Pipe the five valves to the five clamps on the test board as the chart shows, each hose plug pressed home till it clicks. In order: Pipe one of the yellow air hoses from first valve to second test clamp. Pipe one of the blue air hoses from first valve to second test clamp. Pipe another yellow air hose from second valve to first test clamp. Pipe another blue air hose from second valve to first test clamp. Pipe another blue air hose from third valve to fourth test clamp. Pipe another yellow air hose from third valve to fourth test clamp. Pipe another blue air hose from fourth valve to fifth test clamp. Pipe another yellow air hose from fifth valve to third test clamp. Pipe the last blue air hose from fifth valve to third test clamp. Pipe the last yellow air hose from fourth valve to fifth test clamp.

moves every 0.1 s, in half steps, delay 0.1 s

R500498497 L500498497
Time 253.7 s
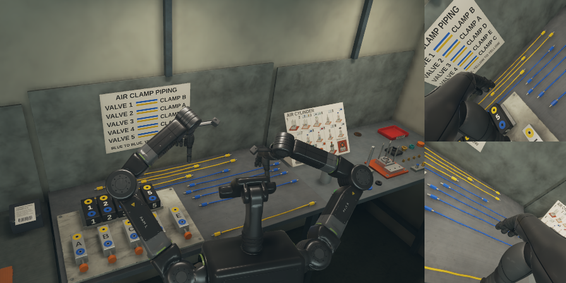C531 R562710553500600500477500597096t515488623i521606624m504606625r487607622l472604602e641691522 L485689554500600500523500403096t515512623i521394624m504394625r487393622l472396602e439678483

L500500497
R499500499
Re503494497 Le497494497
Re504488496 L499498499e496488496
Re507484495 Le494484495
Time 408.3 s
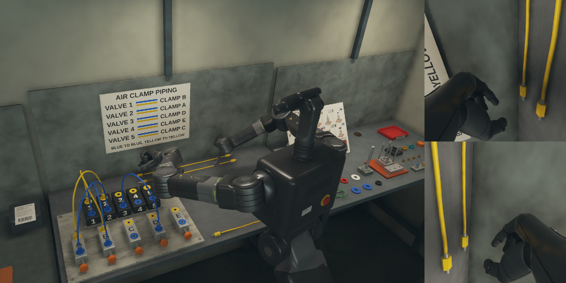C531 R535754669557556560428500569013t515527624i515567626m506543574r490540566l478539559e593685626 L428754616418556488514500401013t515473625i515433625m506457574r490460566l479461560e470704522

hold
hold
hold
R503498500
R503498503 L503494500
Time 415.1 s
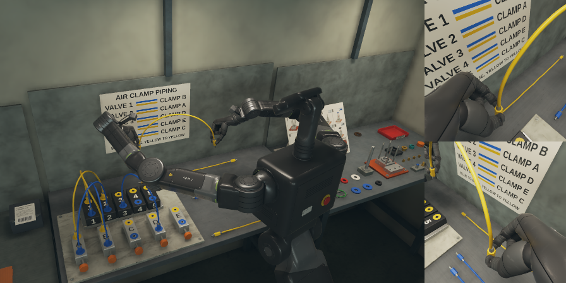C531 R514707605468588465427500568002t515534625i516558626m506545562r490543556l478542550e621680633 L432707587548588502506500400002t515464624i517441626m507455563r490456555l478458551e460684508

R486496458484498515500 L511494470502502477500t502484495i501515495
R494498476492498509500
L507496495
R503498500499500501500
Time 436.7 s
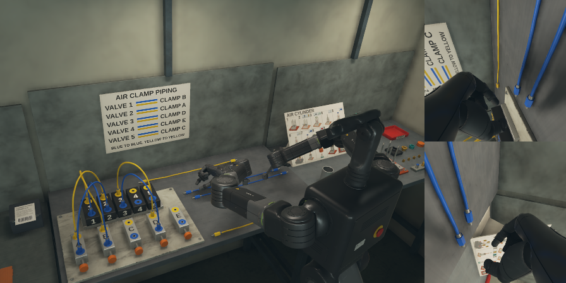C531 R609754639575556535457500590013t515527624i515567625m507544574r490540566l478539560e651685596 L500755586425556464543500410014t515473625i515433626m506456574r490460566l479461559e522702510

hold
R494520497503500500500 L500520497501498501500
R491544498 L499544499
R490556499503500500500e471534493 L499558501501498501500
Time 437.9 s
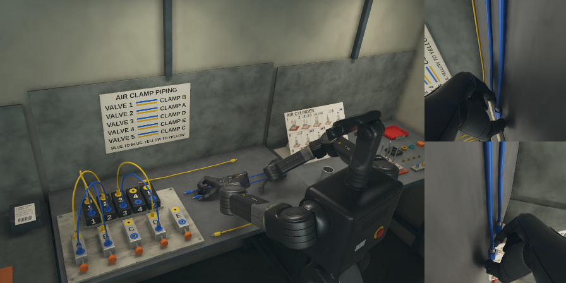C531 R606771639575556537457498590012t513528624i515567625m507544574r490540566l478539560e643696593 L499771586425556463546502411013t513473625i515433626m506456574r490460566l479461559e530712512

Rt503499501
Rt503500500 Lt504500499i501501499
Rt503510498i502490498m500500499r500500498l501501499 L500508497t503496500i501504500
R501504499t504521493i504479493m500500497r500500497l501500497 L500506497t502496501
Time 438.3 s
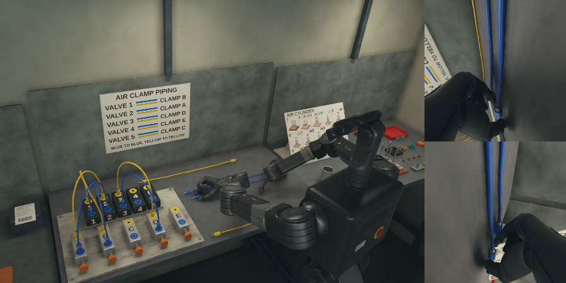C531 R606771639575556537457498590012t513528624i515566625m507544574r490540566l478539560e643696593 L499771586425555463545503411014t513474624i515433625m506456574r490460566l479461559e530713512

Rt505532488i506469487 L500504497
R501504496t504526489i505472487m500500497r500500497l501500497 L501502496t502495500i501505500
R501502496m500500497r500500497l501501497 L501502496499500499500t502494500i501505500
Ri505472487m500500497 Lt502494500i501506500
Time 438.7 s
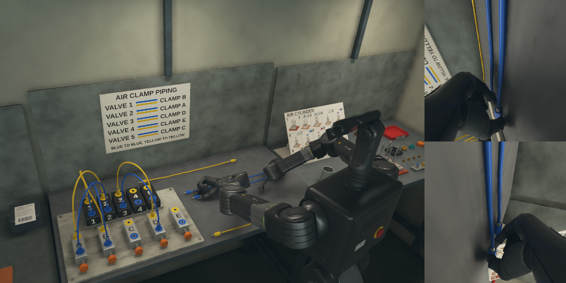C531 R606771639574556537457498590000t514537622i516561624m507544570r490540563l479539556e643696593 L499771587425556463545502411010t513470625i515434626m506456574r490460566l479461559e530712512

R501502496t504524489i505471487m500500497r500500497l500500498 Lt502495500i501508500
Rt504525489m500500497l500500498 L500502494t501494500i501508500
Ri505471486m500500497r500501497l500500498 L500500494t501494500i501510499
R503500494 Lt502494498i502512497
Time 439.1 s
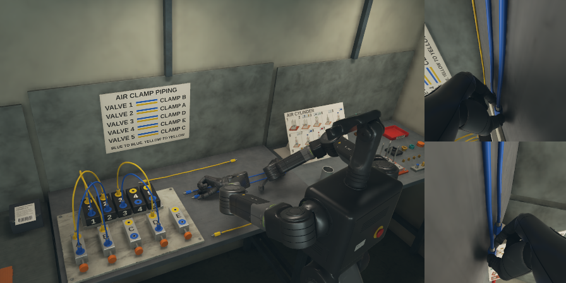C531 R606771639574556537457498590000t514537622i516561624m507544566r490540559l479540554e644695593 L499771587425555464545502411003t514465625i515437627m506456574r490460566l479461559e530712512

Rt505526488m500500497r500501498l500501498 L500502494t503482493i504524491m500500497r500500498l500500498
R501500496 Lt505470485i507534483r500500497
Lt505466483i507536481m500500497l501500497
Rm500501499r500501499l500501499 Lt505465483m500500497r500500497
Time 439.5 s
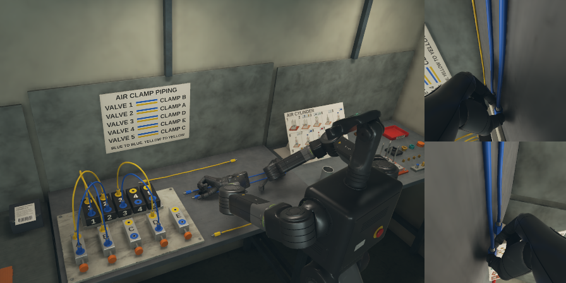C531 R606771639574556537457498590000t515537622i516560624m507544563r490541557l478541552e644695593 L499771587425555463545502411000t515464624i516441626m506456572r490460564l479461558e529712512

Lm500500497r500500497l501499498
Lm500500497l500500498
Rr499502499 Lm500500497r500500497l500500498
R500498497 L501500496
R500486497 L501488496498500496500m500500497r500500497l500499498
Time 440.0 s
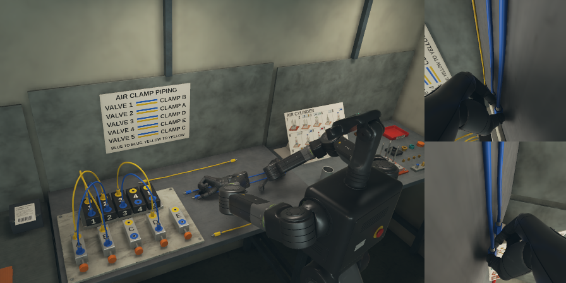C531 R606771639574556537457498590000t515537622i516560624m507545563r490542556l478542551e644695593 L499771587425555463545502411000t515464624i516441626m506456567r491460560l479460554e529712512

R500470500496500502500 L503472494498500493500
R496454510492498509500t502523490i505475489 L511458485502498489500t504469485i506531484m500500497r499499498l500499498
R491448519490494518500t500516494i503483494 L518456473508494483500t502476490i504524490m500500497l500499498
R489444528486492525500t498509497i502489497m500501499 L528450463514492475500t501481493i503519493r500499499
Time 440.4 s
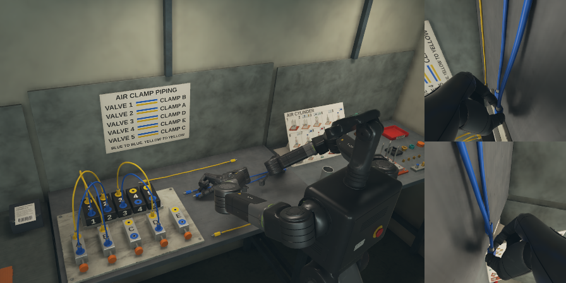C531 R606765641572560535456500590001t517537623i516560624m507545563r489543556l478542551e647692594 L501766585429560463546500411000t516464625i516441626m506456564r490460557l479459552e525710510

R486440533483492531500 L533444457517492469500t501478491i504522491m500499498r500499499
R483438533482492532500m499500500e551460506 L539444457518492468500t501474489i505526489r500498499
R482442529482492532500t499511496e545466503 L542448459518490468500t502471487i506529486e460484464
R480444528482490532500t500513496i502487496e543472500 L547450462518490468500t502469485i506532484
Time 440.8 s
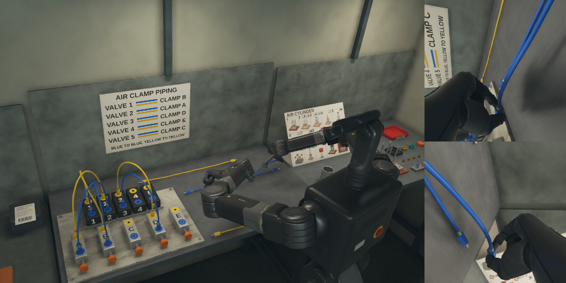C531 R602754648555578531450501587002t515535623i516560625m506545562r489543556l478542551e658684596 L509756577446578468551500414001t516464625i516441626m507455562r490458556l478458551e514706502

R482446527480490531500 L550450465520490469500t503466483i507535482
R480448522480492531500t501514496i502486495 L555454466520490469500m500500501
R478452518480492531500t501512496i502487495 L554458470520490469500
R477454514480490531500 L555460474521490468500
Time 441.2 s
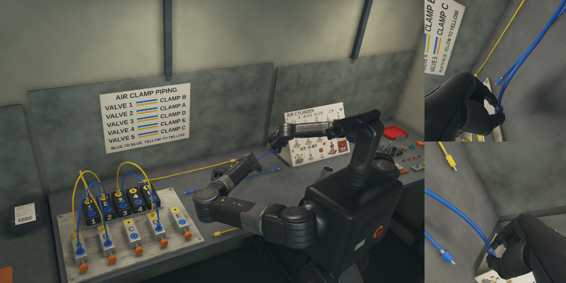C531 R597744653534592521445501584001t514536623i516560625m506545562r489543556l478542551e666679596 L520747570466591477556500417001t516463624i516441626m507455562r490458556l478458551e508705495

R477456511479490529500t502514495i502486495 L558462477522490469500
R476458508479492529500t502512496i502487496 L561464480521490471500
R476460506478492531500 L563466484521492471500
R477466501476490530500 L562470488524492470500e501516493
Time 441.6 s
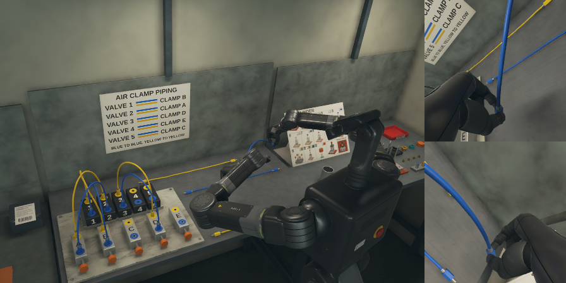C531 R591736655512599508439501580001t515536623i516559625m506545562r489543556l478542551e670678596 L534739567488599491562500421000t516463624i516441626m507455563r490458556l478458551e506708491

R479468497477490528500 L562472491524492470500t501469485i506532484
R478470494477492528500 L562474494524492470500t500472487i505529486m500500499
R480472490476492530500 L562476497525490472500t499480492i503521492r499499499l500499499
R479476487475490528500 L564478501527490473500t499483494i502518494
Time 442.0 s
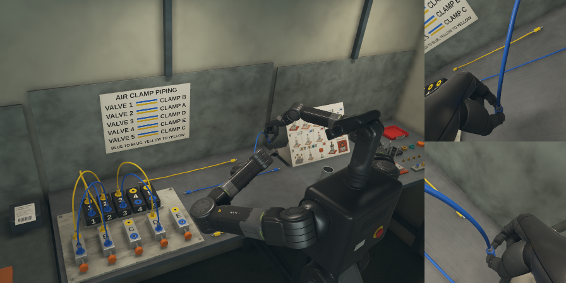C531 R586730655491599492434500575001t515536623i516560625m506545562r489543556l478542551e671680595 L547734566510599508566500425001t515463624i516441626m507455562r490457556l478458551e507712489

R482478484473490527500e494512500 L562482502527492473500
R483482480473490527500 L560486505527492473500i504519493
R485486478475492525500 L559488509527492473500
R487490475475492525500 L557490511525492475500
